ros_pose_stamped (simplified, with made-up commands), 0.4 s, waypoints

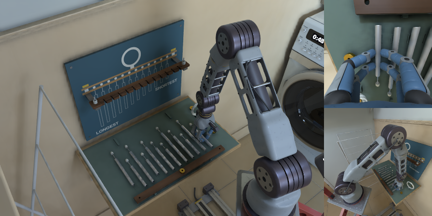R 508 -385 14, 0 -1 -100, 69 72 0, 8, tips 19 -12 146, 18 13 146, -18 11 146, -18 -13 146. Base. Camera 505 582 1165, 14 -69 -71, -98 -19 -1
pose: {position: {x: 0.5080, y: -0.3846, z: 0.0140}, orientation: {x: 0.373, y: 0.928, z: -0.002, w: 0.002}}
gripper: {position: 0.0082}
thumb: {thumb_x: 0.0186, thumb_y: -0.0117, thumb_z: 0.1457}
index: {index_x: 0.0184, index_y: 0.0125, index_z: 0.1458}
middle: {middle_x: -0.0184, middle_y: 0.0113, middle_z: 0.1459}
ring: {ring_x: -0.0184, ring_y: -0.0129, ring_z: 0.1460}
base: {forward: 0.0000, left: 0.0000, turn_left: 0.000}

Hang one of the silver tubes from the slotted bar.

pose: {position: {x: 0.5190, y: -0.3860, z: 0.0438}, orientation: {x: 0.371, y: 0.928, z: -0.025, w: 0.035}}
gripper: {position: 0.0000}
thumb: {thumb_x: 0.0186, thumb_y: -0.0063, thumb_z: 0.1437}
index: {index_x: 0.0184, index_y: 0.0032, index_z: 0.1427}
middle: {middle_x: -0.0184, middle_y: 0.0032, middle_z: 0.1427}
ring: {ring_x: -0.0184, ring_y: -0.0033, ring_z: 0.1426}
base: {forward: 0.0000, left: 0.0001, turn_left: 0.000}
